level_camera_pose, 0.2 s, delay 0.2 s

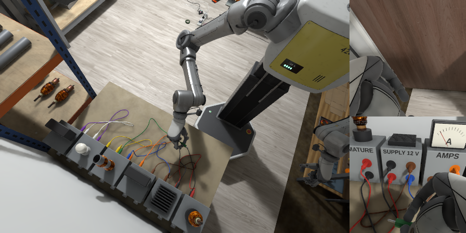R 108 840 213, 40 85 -34, -65 0 -76, 0, tips 18 40 122, 20 61 123, 7 49 68, -11 46 60. L 711 872 78, -21 98 -2, -11 0 99, 13, tips 16 -30 122, 18 -71 124, 7 -47 80, -11 -43 71. Base. Camera 1720, 7 92 39, 100 -8 0
R527710303540585466435500424000t500500500i500500500m500500500r500500500 L678718270479598498489500599013t500500500i500500500m500500500r500500500 B500500500

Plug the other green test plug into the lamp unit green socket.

R500700308521586454409500459000t502521490i503480488m500499501 L678718269479598498489500599013
